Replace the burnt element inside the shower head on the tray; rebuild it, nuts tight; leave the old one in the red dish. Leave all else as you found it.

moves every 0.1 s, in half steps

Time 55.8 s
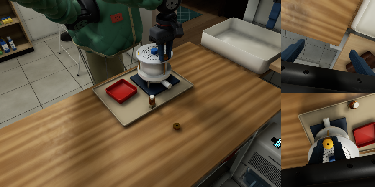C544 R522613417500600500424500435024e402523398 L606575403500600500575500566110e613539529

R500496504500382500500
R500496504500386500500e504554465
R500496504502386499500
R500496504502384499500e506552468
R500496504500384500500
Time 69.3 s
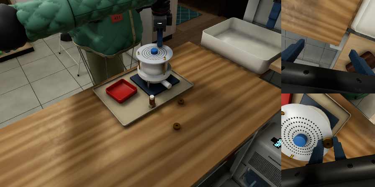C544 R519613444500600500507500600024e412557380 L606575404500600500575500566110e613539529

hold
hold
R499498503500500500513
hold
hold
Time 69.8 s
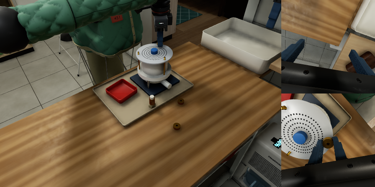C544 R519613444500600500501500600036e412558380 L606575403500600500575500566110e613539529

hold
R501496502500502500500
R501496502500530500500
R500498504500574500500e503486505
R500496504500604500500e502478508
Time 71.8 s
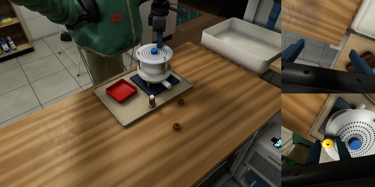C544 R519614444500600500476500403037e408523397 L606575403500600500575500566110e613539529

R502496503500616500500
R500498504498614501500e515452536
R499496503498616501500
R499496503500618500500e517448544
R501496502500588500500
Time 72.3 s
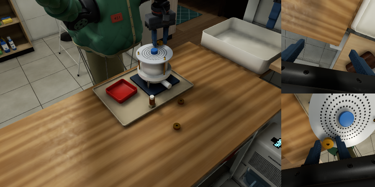C544 R519614444500600500404500474037e408509409 L606575404500600500575500566110e613539529

R499498503500540500500
hold
hold
hold
R499496503
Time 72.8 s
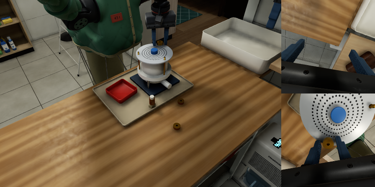C544 R519614444500600501400500491037e409506412 L606575403500600500575500566110e613539529

hold
R498494504
hold
hold
R501498502498500501477
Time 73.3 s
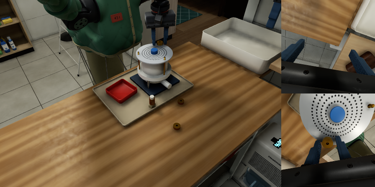C544 R519613444500600500400500491037e408506412 L606575404500600500575500566110e613539529

hold
R500498504
hold
hold
R498498504500472500500e507528473
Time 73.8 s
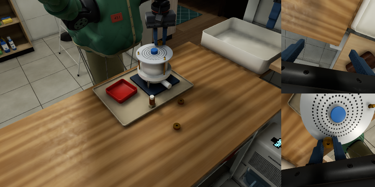C544 R519613444500600500401500489024e409505412 L606575404500600500575500566110e613539529

R498498504500426500500
R498498504502396499500e503566442
R498498504502386499500e504570441
R498498504502384499500e506570445
R499498503500382500500e508566451
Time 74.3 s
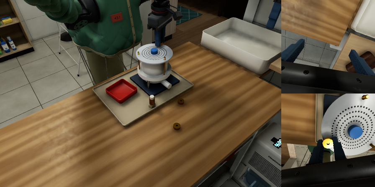C544 R519613444500600500451500413024e408518401 L607575403500600500575500566110e613539529

R499498503500384500500
R498498504501384502500e510562459
R498498504501384502500
R498498504501384502500e512558462
R498498504500382500500
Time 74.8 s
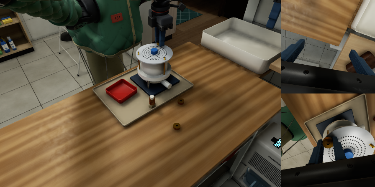C544 R519613444500600500551500414024e408532392 L606575403500600500575500566110e613539529

R498498504500384500500e511556468
R498498504501386502500
R498498504501384502500e513554471
R499498503501382502500e514554473
R498498504501382502500
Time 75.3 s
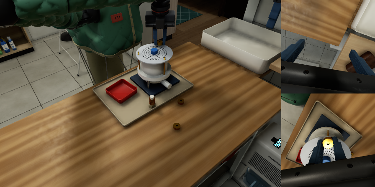C544 R519613444500600500600500501024e409543386 L606575403500600500575500566110e613539529

R498498504500384500500e513548478
R498498504500384500500e515550479
R498498504501384502500e515550479
R498498504501384502500
R498498504500382500500e514544485
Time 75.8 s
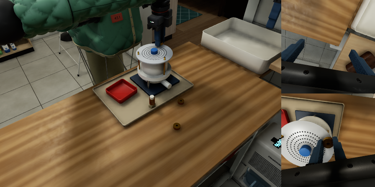C544 R519613444500600500549500587024e410553382 L606575403500600500575500566110e613539529

R498498504500384500500e517546485
R498498504500416500500
R499498503500460500500
hold
hold
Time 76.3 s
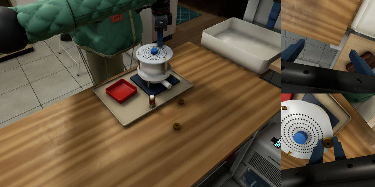C544 R519613444500600500502500600024e411558380 L606574404500600500575500566110e613539529

R499498503500500500513
hold
hold
hold
hold
R500496504498530501500e509502499
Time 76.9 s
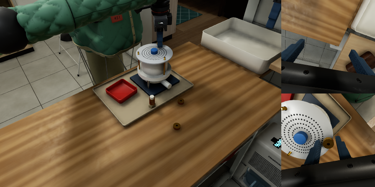C544 R519613444501600500502500600037e411558380 L606575403500600500575500566110e613539529

R500496504498574501500
R500496504500604500500e501476509
R499496503500612500500e498476508
R499498503500616500500e499474510
R499498503500614500500e500472512
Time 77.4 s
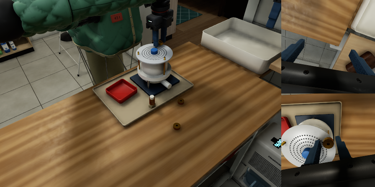C544 R519613444500600500577500564037e410550382 L606574404500600500575500566110e613539529

R499496503500618500500e500472512
R501496502500616500500
R502496503500616500500e502468515
R500496504500614500500e501472513
R499498503500616500500e502470515
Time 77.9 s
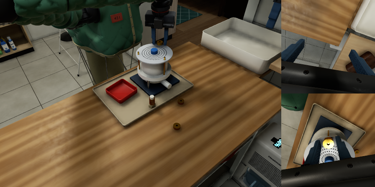C544 R519613444500600501594500465037e409541387 L606575404500600500575500566110e613539529

R499496503498616501500e503466517
R499496503498616501500
R500496504499616498500e503462521
R502496503499616498500
R499498503500616500500e507462524
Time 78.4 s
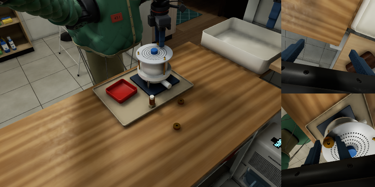C544 R519613444500600500517500401037e408529394 L606574404500600500575500566110e613539529

R499498503500616500500e507460526
R499498503500616500500e510460529
R501496502498616501500e512454532
R502496503498614501500
R500496504500616500500e515448540
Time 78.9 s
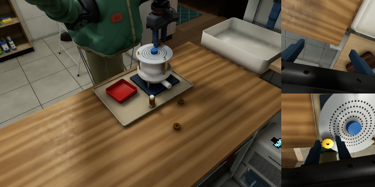C544 R519613444500600500423500436037e408515403 L606575403500600500575500566110e613539529

R499496503500616500500e514450543
R499496503500588500500
R501496502500542500500
R499498503500510500500
hold
